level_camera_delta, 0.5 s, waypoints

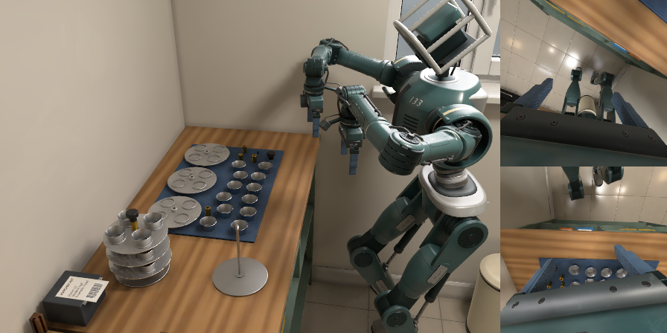R 188 789 1588, 0 100 0, 5 0 -100, 110. L 268 786 1341, 0 100 0, -5 0 100, 110. Base. Camera 1021, -2 51 86, 100 4 0

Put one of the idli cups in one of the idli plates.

R499500498 L499501498 B547555577
